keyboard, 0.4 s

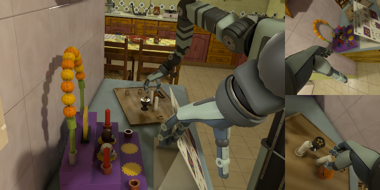R 92 522 1204, 0 100 -1, -100 0 -5, 33, tips 13 16 105, 18 62 106, 4 62 105, -10 63 103. L 103 236 314, 0 100 0, 65 0 -76, 81, tips 13 10 103, 18 -89 104, 3 -89 105, -11 -90 102. Base. Camera 614, 3 41 91, 100 -8 0

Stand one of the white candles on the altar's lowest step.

R> f16 x22 thumb 0 5 0 index 0 -8 0 middle 0 -8 0 ring 0 -7 -1
